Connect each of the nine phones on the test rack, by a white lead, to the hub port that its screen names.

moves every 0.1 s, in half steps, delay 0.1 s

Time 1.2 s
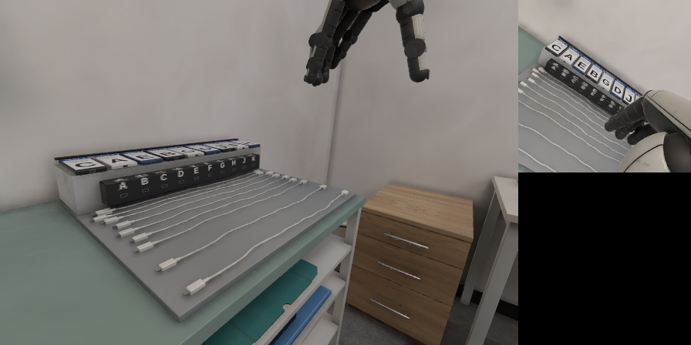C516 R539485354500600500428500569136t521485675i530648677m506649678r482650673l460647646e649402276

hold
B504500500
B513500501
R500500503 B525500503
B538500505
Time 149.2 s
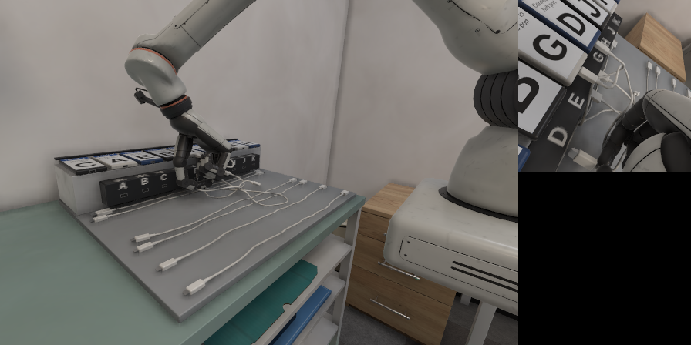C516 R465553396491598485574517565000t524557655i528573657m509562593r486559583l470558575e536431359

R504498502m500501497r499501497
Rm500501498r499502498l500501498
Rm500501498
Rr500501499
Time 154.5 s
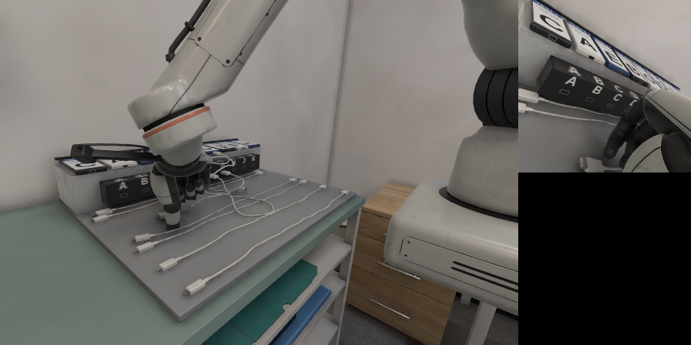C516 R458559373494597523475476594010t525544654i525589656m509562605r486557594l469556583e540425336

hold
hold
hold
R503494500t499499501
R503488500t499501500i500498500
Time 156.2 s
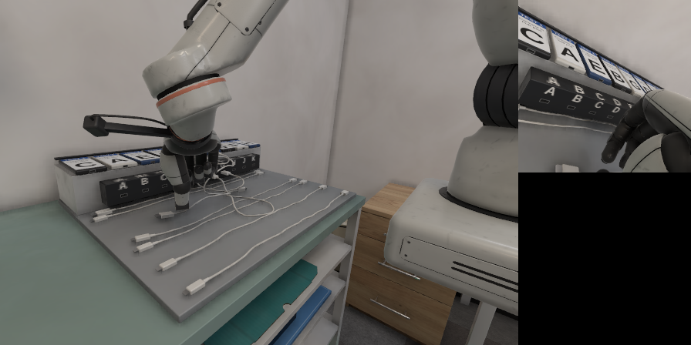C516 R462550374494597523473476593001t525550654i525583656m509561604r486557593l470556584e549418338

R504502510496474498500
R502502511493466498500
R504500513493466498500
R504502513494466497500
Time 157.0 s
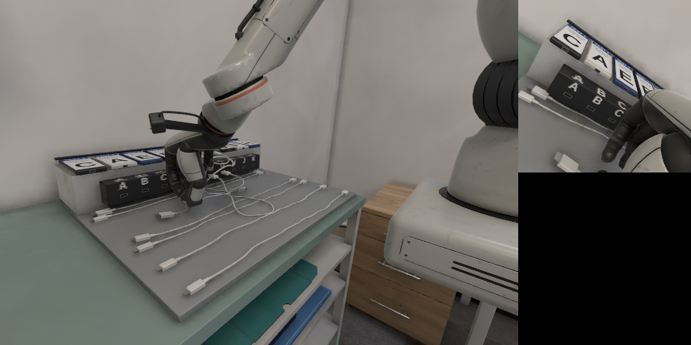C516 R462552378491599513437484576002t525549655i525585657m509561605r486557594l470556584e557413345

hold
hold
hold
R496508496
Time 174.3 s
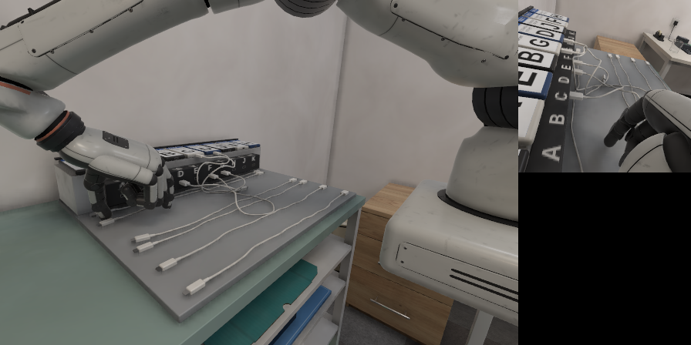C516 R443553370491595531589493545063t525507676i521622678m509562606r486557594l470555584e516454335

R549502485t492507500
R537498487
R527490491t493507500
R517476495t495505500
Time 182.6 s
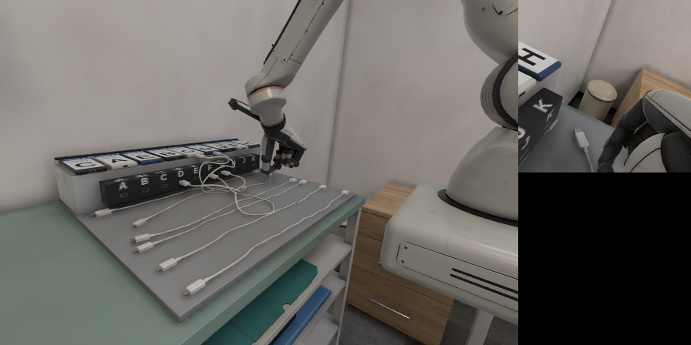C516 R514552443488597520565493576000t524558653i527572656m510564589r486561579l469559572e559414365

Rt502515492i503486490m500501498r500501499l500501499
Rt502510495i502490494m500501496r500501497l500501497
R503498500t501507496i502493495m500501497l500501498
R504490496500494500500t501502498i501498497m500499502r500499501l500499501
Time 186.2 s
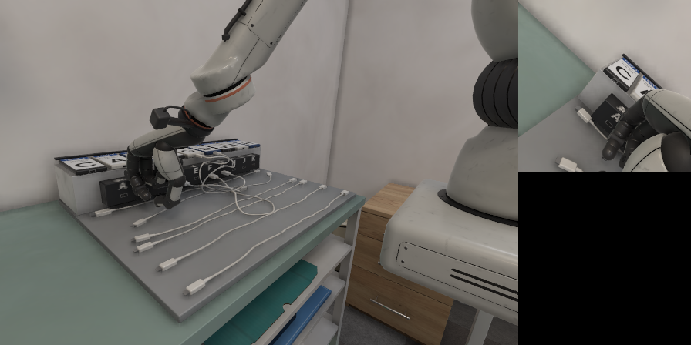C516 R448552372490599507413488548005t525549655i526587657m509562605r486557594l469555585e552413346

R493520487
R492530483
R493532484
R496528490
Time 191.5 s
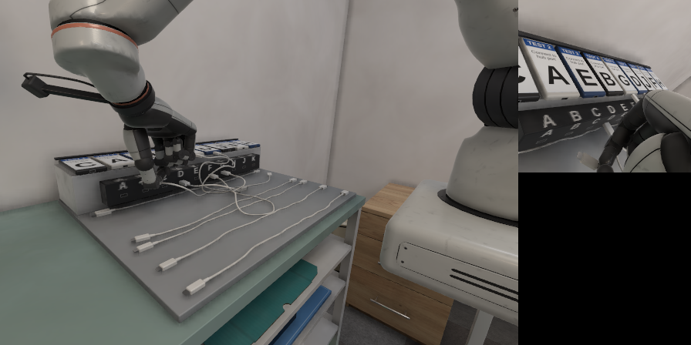C516 R451542376505599512510487599000t523558655i526575657m509564589r486561580l469559572e536426338

R504490516501536499500
R504490519501536499500
R504490519499536499500
R505490517499536499500
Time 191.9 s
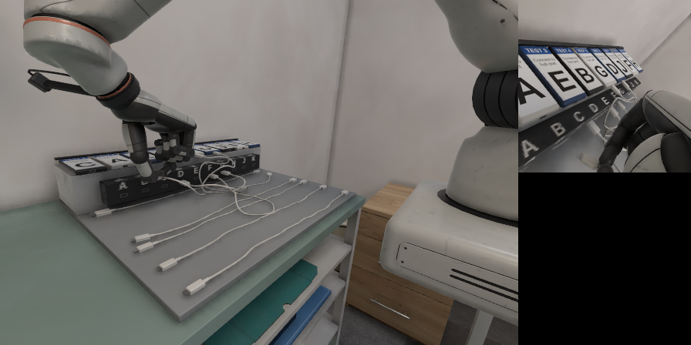C516 R451540379509599510540487591000t523558655i526575657m509564589r486561580l469559572e528434341

R505490517501536499500
R504490516501536499500
R501490518499534499500
R496492525499528499500
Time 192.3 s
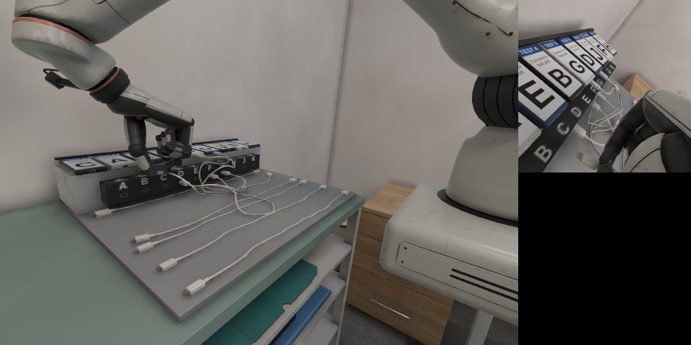C516 R452538382511599508561487578000t523558655i526575657m509564589r486561580l469559572e524440343

R492496529500522500500
R486500532500514500500
R481502532500506500500
R485502525500502500500
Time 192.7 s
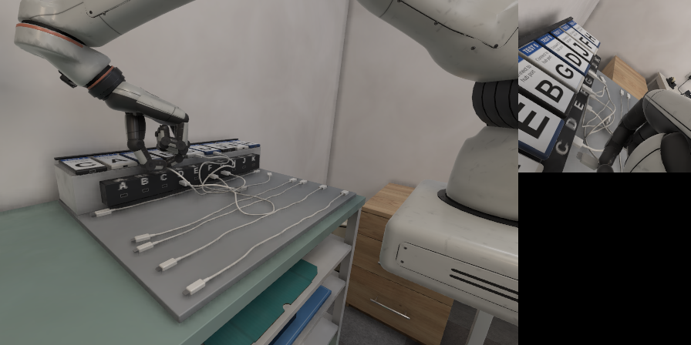C516 R450538388513599505574487567000t523558655i526575657m509564589r486561580l469559572e519449348

R492500515
R497498508
Rt503516491i503485491r500500499l500501499
Rt503511494i502490494m500500499r499501498
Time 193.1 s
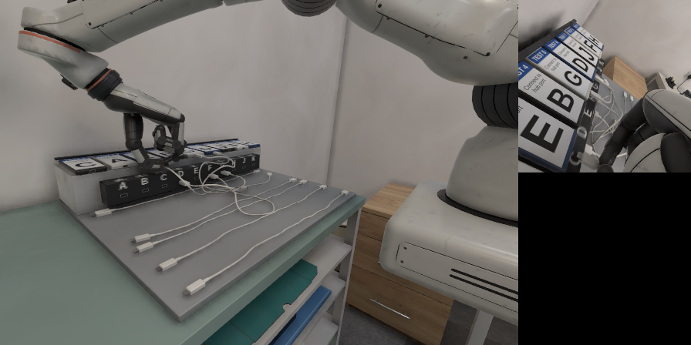C516 R447538392513599505574487566000t523558655i526575657m509564589r486561580l469559572e517454350

Rt502509495i501491495
hold
R501496499m500500501r500499500
R499494499
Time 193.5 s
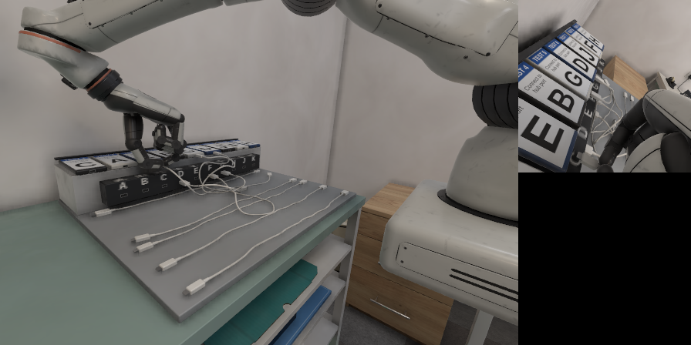C516 R447538392513599505574487566000t523558655i526575657m509564588r485562578l468560571e517454350

R494496503
R494498505
R496498507
R496496507
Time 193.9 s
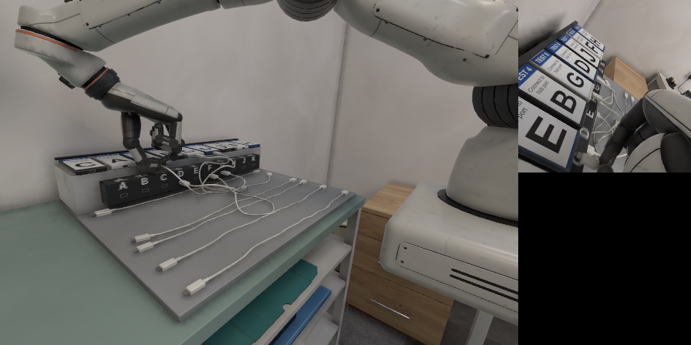C516 R445538392513599505574487566000t523558655i526575657m509564589r485561579l468560571e516456351

R498498507498496504500
R500500508500492506500t503510495i502491495l501499501
R498498510500492506500t503512494i502489494
R497498508498494504500t504514492i503487492
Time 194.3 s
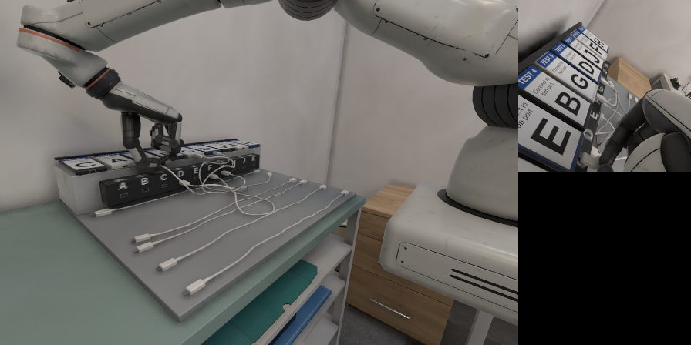C516 R445538393511599505572489568000t523558655i526575657m509564589r485561579l468559572e517453350

R494496511t504516491i503485491
R491496514t504518490i503483490
R490498512t502520488i501481488r500501500
R491496511
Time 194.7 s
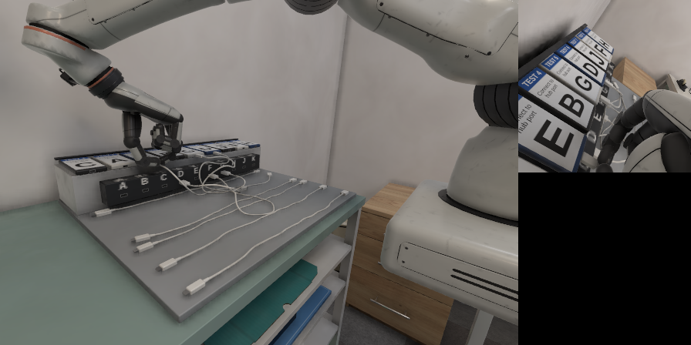C516 R444538394509599504571490569000t523558655i527575657m509564589r485561579l468559572e517454351

Rt504520488
hold
R493498510
hold
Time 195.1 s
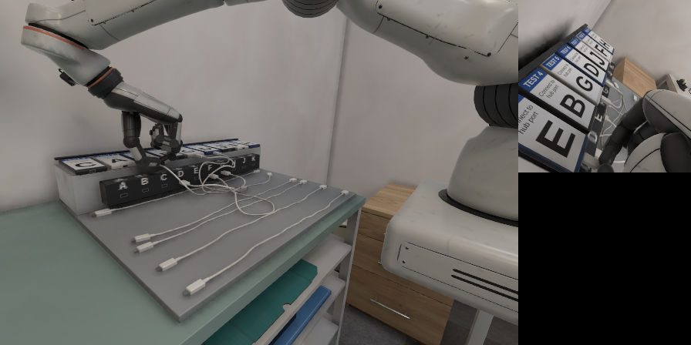C516 R444538394509599504571490569000t523559655i527576657m509564589r486562579l468559572e517454351

hold
R498498507
R503498503
R504498502t503513491i502487491m500499504r500499502l501499502
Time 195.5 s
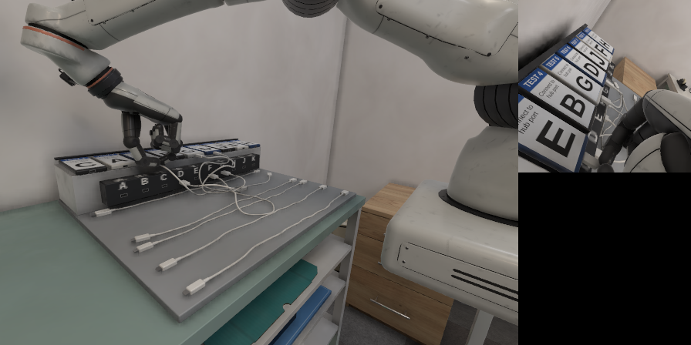C516 R444538394509599505571490569000t523559655i527576658m509564589r486562579l468559572e518453351

Rt502500497i500499496m500497510r500498506l501497508
Rt502491499i499508499m500498509r500495510l501498508
Rt502489500i499509500m500499512r500497511l501498509
Rt501489501i498510501
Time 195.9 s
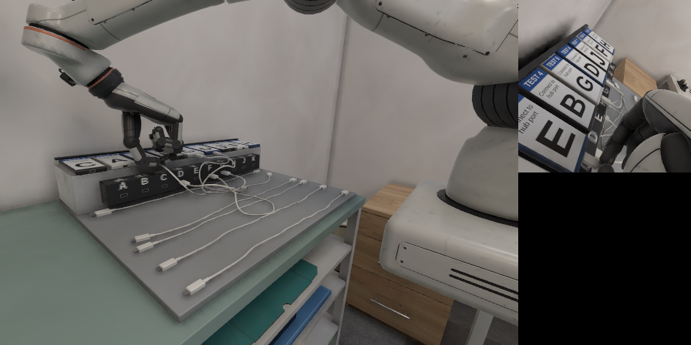C516 R444538394509599505571490570000t524555654i526579655m509561598r486558587l469556580e518453351

Rt500495501i499504501m499500506r500500503l501499504
Rt500499500i500500501r500500502
Rt500501500i500498500
hold
Rt500501500
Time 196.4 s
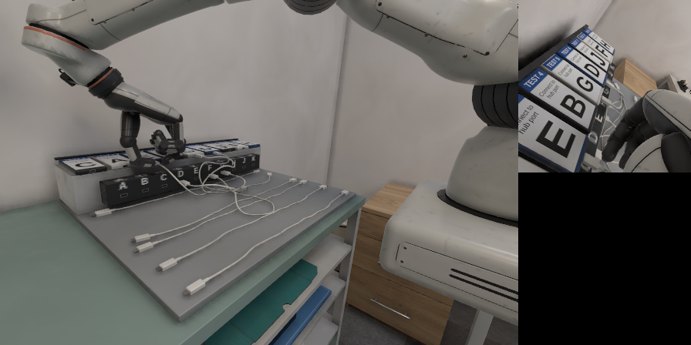C516 R444538394509599504571490570004t524548654i525585657m508561605r486557593l470555585e518453351

R503494500
R504490499
R506484497
R509478495
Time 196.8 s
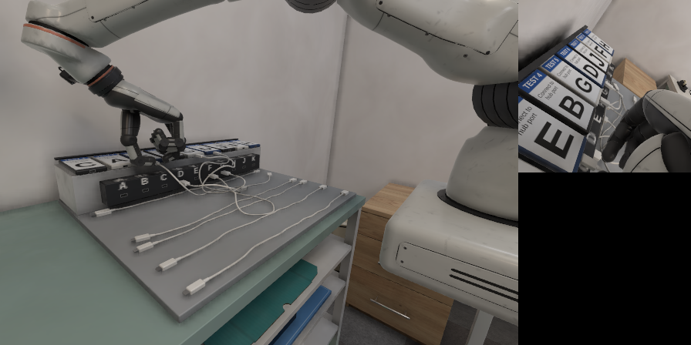C516 R444537394509599504571490570003t525549654i525585657m509561605r486557594l470555585e518452351

R516470491i501499500
R522468485
R529478481500502500500
R536492477501506499500
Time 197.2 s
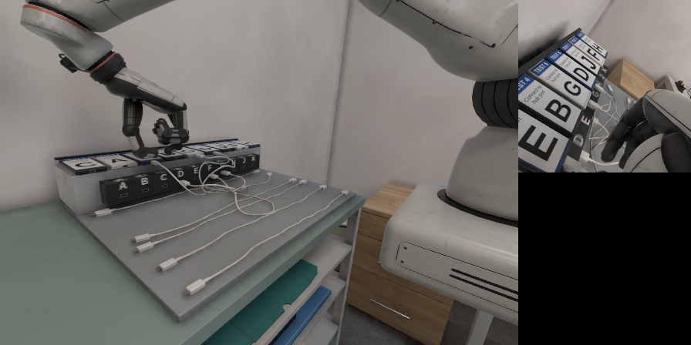C516 R448531391509600504571491569003t525549655i526585657m508561605r486557594l470555585e522444349

R555498465501512499500i499500500
R577498453501516499500
R589498461501518499500
R593502482501520499500
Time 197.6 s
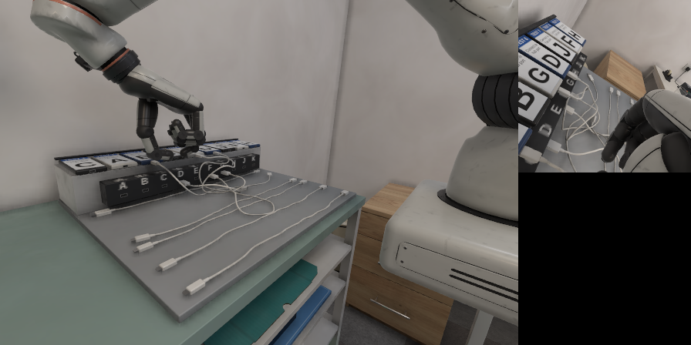C516 R460531383509599505577490563003t525549654i525585657m508561605r486557594l470555585e527436347

R590506517500520497500
R588508547500520494500
R586510565500520494500
R585510571500520497500
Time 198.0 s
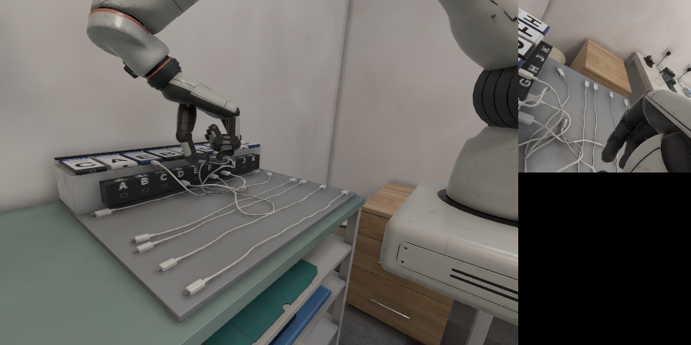C516 R481533390511599505586488549003t525549654i525585657m508561605r486557594l470555585e538425350

R587512575500520497500
R580512576503520497500
R569516583503520497500
R558518591502518496500i501500500
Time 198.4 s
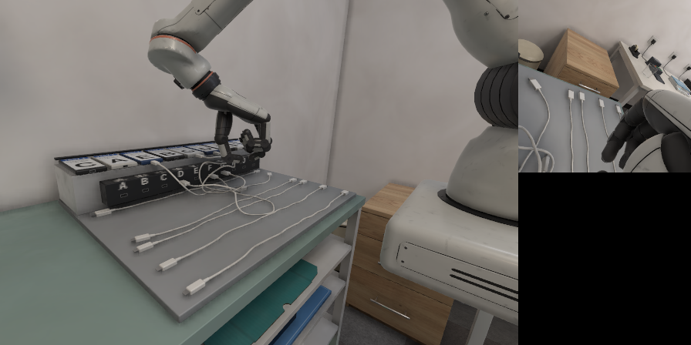C516 R498537407512599503592488536003t525549654i525585657m508561605r486557594l470555585e544421359

R546522599502518496500
R539524603503520497500
R538526605503520497500
R536526603503518497500i499500499
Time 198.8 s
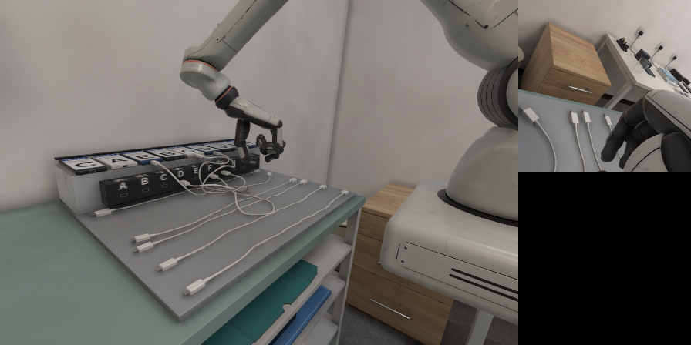C516 R507542428515599502596485522003t525549654i526585657m508561605r486557594l470555585e543428372

R531530594503516500500
R524536581503516500500i499500500
R515532557504512499500
R506526533504508499500
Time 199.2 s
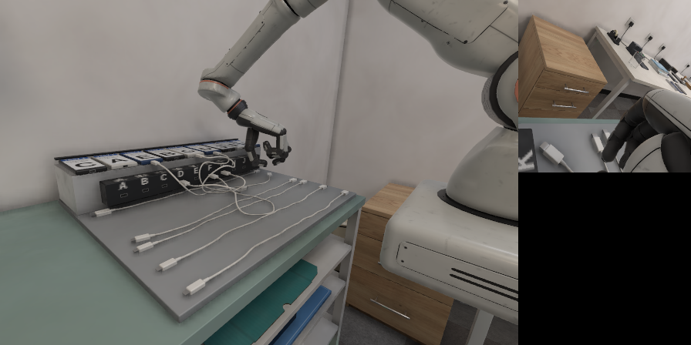C516 R513549446516599500598484510003t525549654i526585657m508561605r486557594l470555585e541437383

R502512514
hold
R501498499
hold
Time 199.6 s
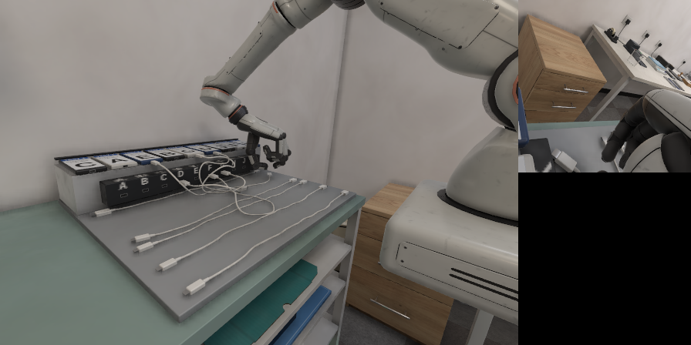C516 R513551448516599501598484508003t525549654i525585657m508561605r486557594l470555585e540439385

hold
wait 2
R499498499
hold
R501498499
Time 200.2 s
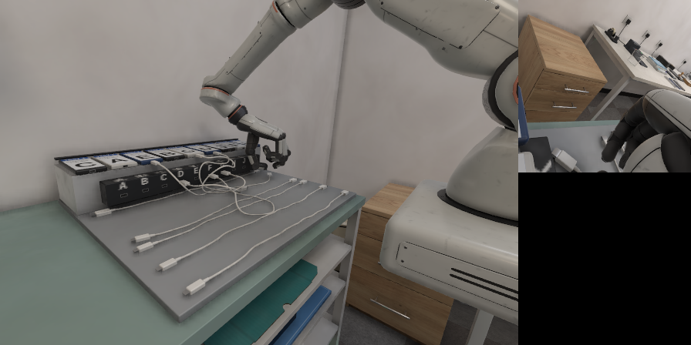C516 R513551448516599501598484509003t525549654i525585657m508561605r486557594l470555585e540439385

hold
hold
R501510507500504503500
R499520517498508504500
R502530523498510504500
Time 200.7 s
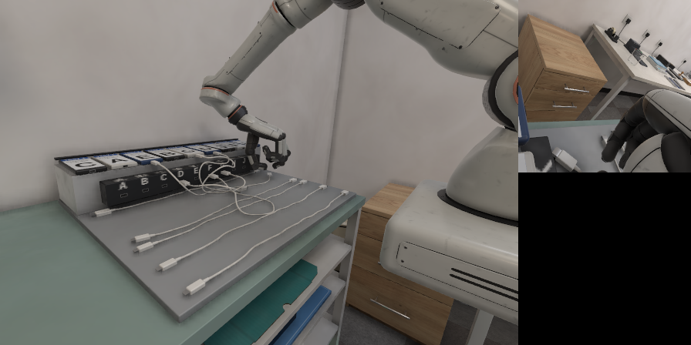C516 R512552448515599501599485507003t525549654i525585657m508561605r486557594l470555585e540440385

R502532523500510506500
R501532513501506504500
R501524504
R500516500
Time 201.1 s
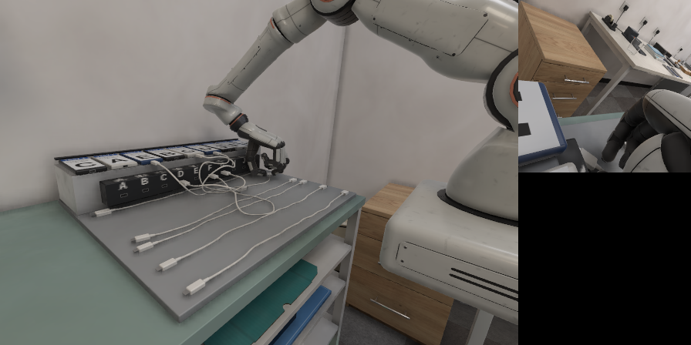C516 R512559452513599500599487501003t525549654i525585657m508561605r486557594l470555585e539446390

R503514500i500499500
hold
Rt501499503i501497500
R504512499t500502502i500495500
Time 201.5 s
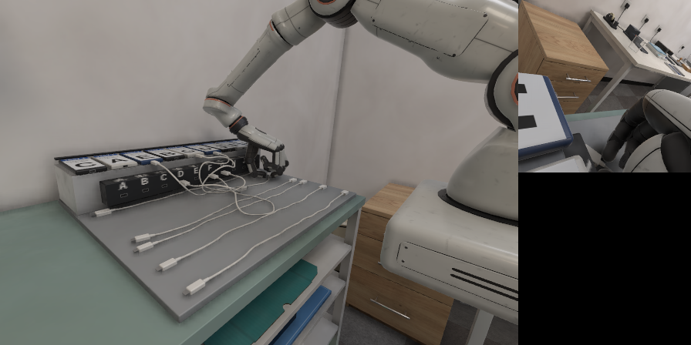C516 R512560452512599501599488501002t524550652i525585657m508561605r486557594l470555585e538446390

hold
Ri500495500
Rt501502502i501494500
hold
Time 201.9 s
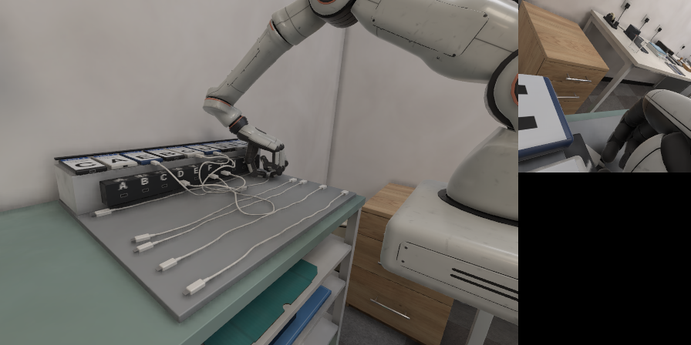C516 R512560453512599501599488501000t523551653i525584657m508561605r486557594l470555585e538446390

Rt501503501
Ri500494500
hold
Rt501503501
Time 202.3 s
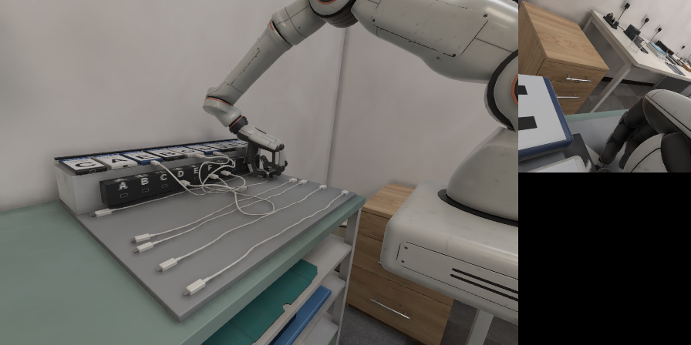C516 R512560453512599501599488501000t524553654i526580657m508561605r486557594l470555585e538446390

Rt501503501i501494500
hold
Rt501503501
Rt500503501
Rt500503500
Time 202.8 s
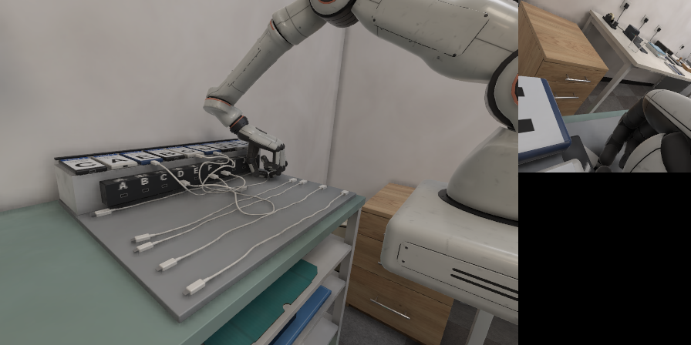C516 R512560453512599501599488501000t524555654i526578657m508561605r486557594l470555585e538446390

Rt500504500i500494499
hold
R501514499497500500500t500503501i500498500
Rt500504501i500499500
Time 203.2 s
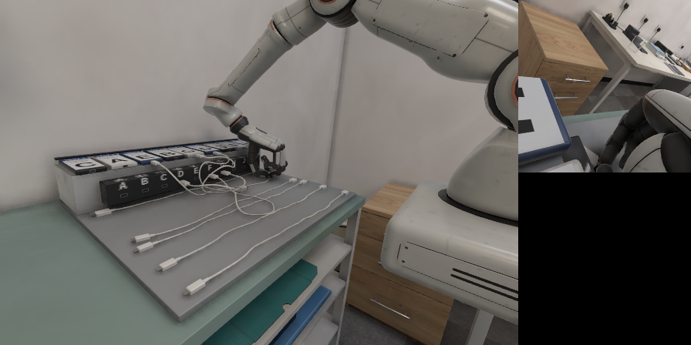C516 R512560453512599501599488501000t524558654i526578657m509561605r486557594l470555585e538446390

Rt500504500
Rt500504500i500499500
Rt500501500
Rt501503498i501495498m500500498r500500499l500500499
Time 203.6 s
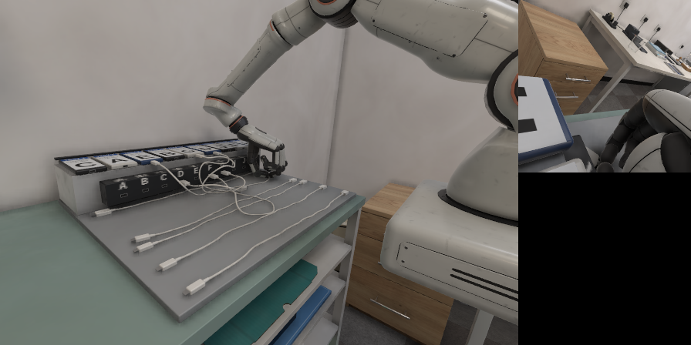C516 R512560453512599501599488500000t524560655i526580657m509561605r486557594l470555585e538447390

Rm500500497r500501497l500501498
Rm500500496l500501497
Rr500501497
hold
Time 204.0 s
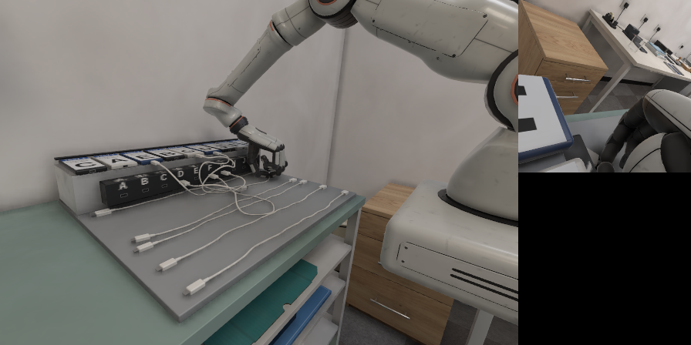C516 R512560453512599501599488500000t524560653i526579656m509562602r486558590l469556582e538447390

hold
R503510497
R503502497
R503492497
R503480497m500500499l501500499
R504470499
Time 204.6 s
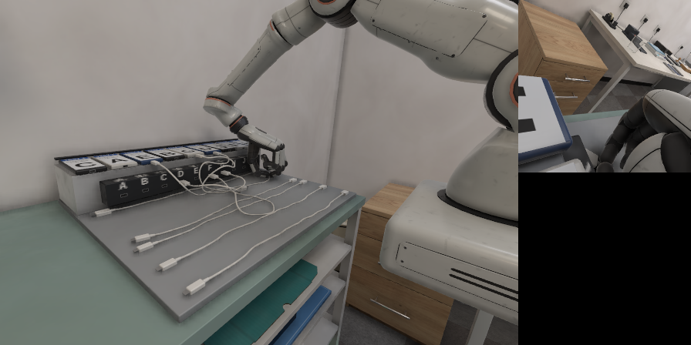C516 R512559452512599500599488501000t524560654i526578657m509561601r486558590l469556581e539445390

R506464497m500500499r500500499
R507466496m500500498r500500498l500500499
R504476496l500500498
hold
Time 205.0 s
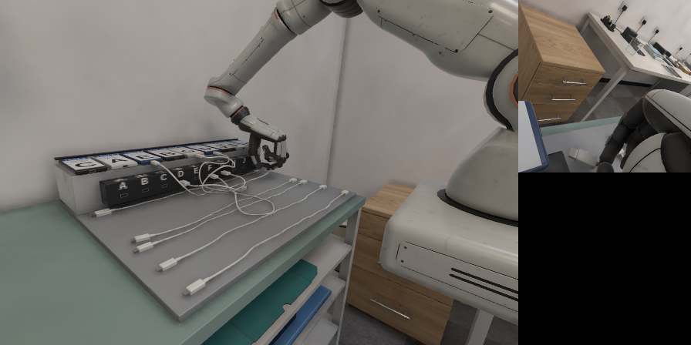C516 R513552452512599500599488501000t524560654i526578657m509562599r486558588l470556580e541441388

Rm500500499
Rr500501499
hold
hold
R503500500
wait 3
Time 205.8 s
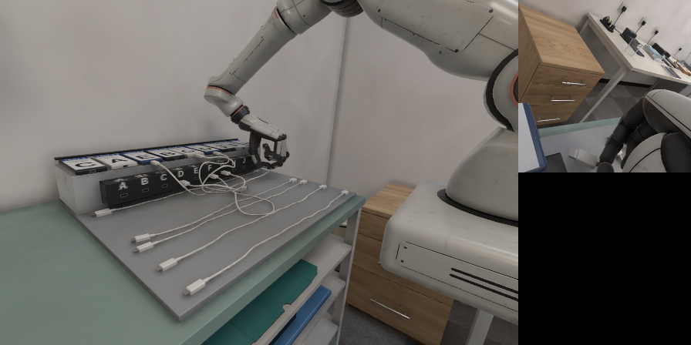C516 R513552452512599500599488501000t524560654i526578657m509562598r486559587l470556579e541442388

R502490493500496500500
R501478483500494500500
R498460466501488501500
R497450450501484501500
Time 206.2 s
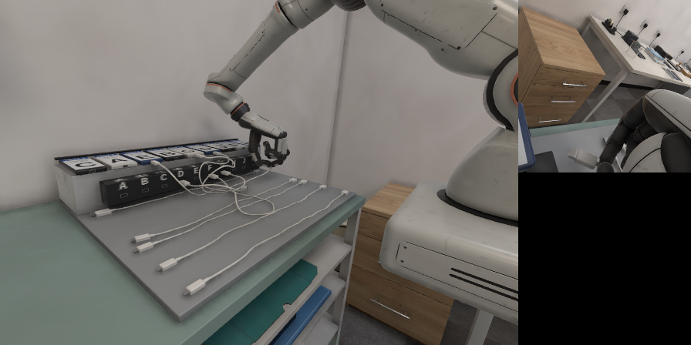C516 R513548448512599501599488506000t524560654i526578657m509562598r486559587l470556579e542436384

R497444429500480500500
R496446416500478500500
R486452409500476500500r500500501
R475464411499478499500m500500501l501500501
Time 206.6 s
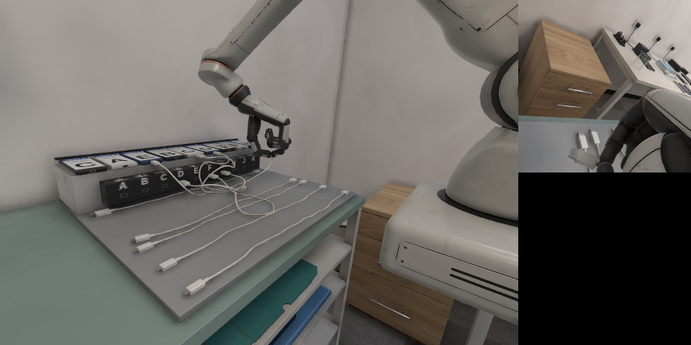C516 R510537431510599504597489522000t524560654i526578657m509562598r486559587l470556579e548423370

R459482412499478499500
R448494412499478499500
R446506413499478499500m500500501r500499501
R452518416497476500500
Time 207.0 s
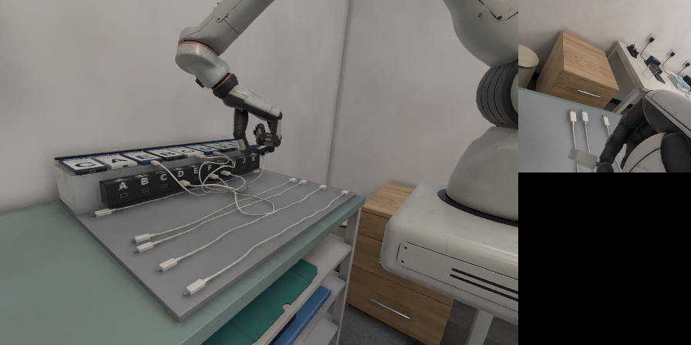C516 R500535412511599506592488538000t524560654i526578657m509562599r486558588l470556580e546420360

R466534417497476503500l500500501
R476542421497476503500
R475546441499478501500
R469546466499478501500
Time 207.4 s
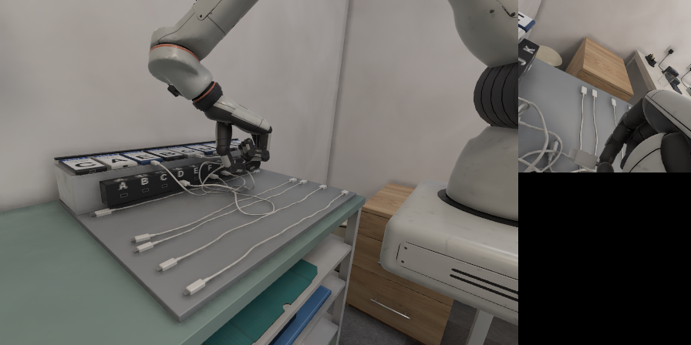C516 R492544396510599507583488554000t524560654i526578657m509561599r486558589l470556581e542422352

R456540494497480503500
R447530517497486503500
R448520527499492501500
R458514525499494501500t501504498i501495497r499500499l500500499
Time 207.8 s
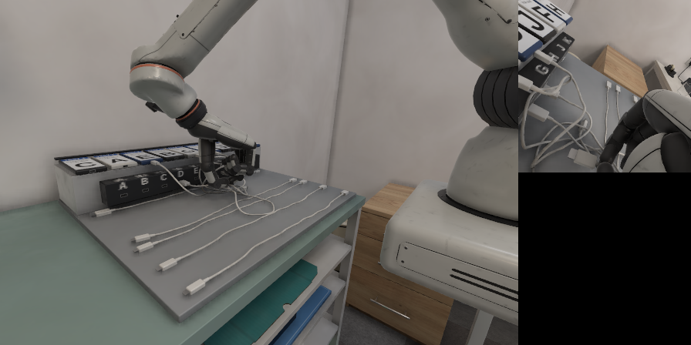C516 R483551397509599507577489563000t524560654i526578657m509561599r486558589l470556581e536427352

R471508519t501505498m500501499
R484504512i501494497r500501498
R493500507t501506497i501493497m500501498l501501499
Rt501507497i501493496m500500497r500501497l501501498
